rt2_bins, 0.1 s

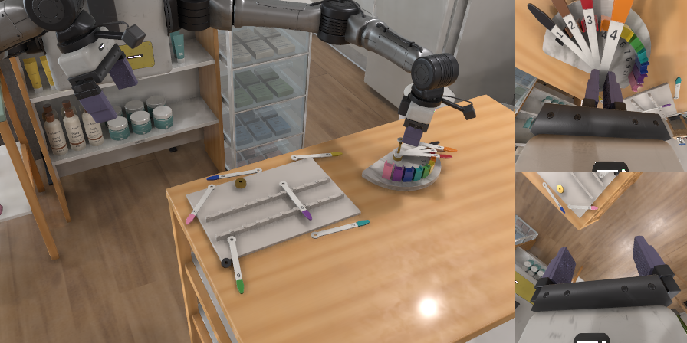R 526 -26 335, 13 31 -94, 88 -47 -3, 94. L 523 619 87, -3 -8 -100, 71 -70 4, 11. Base. Camera 1290 -50 768, -72 27 -64, 35 94 0

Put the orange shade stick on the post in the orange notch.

0 128 128 128 128 128 128 0 128 128 125 128 124 128 255 128 128 128
